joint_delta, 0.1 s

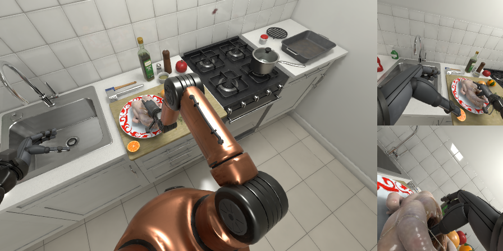R joints -1 78 -12 88 -7 -60 -6, 653 -114 108, 61 8 -79, 79 10 61, 59, tips 12 -10 103, 13 88 104, 5 36 62, -8 34 55. L joints 24 15 -2 133 -73 -37 90, 455 199 359, 24 -81 -54, -94 -33 7, 81, tips 13 10 103, 18 -89 104, 3 -89 105, -11 -90 102. Torso joints 361. Camera 42 -33 827, 48 -26 -84, -48 -88 0

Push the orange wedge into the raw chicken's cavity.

R509519502485491464505499t500500500i500501500m500500500r500500500
